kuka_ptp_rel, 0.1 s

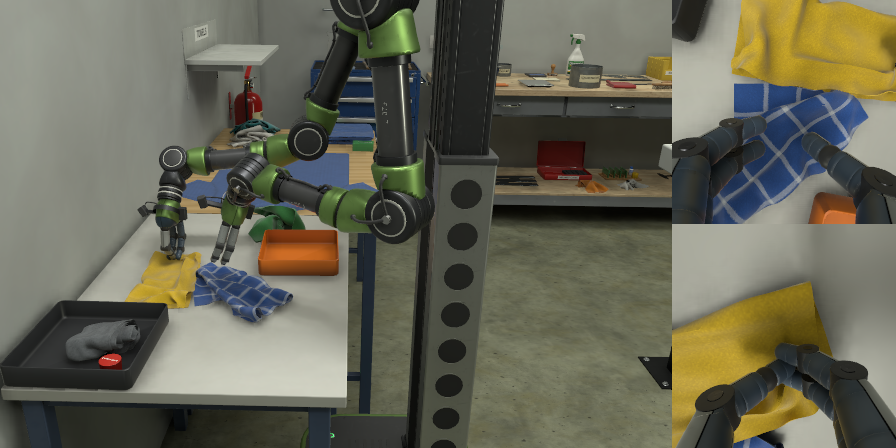R joints -1 15 70 40 -79 95, 563 -145 21, -1 0 -100, -18 -98 0, 0, tips 0 1 142, 12 1 145, -12 3 145. L joints -31 -15 113 25 -57 117, 410 8 99, 34 0 -94, 16 -99 6, 30, tips 0 24 145, 12 -23 147, -12 -23 147. Torso joints 727. Base. Camera 141 1305 686, 0 -93 -37, -100 -1 1

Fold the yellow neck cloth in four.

R: PTP_REL {A1 0.01, A2 0.03, A3 -0.17, A4 0.02, A5 0.10, A6 -0.10}
L: GRIP(30.0)
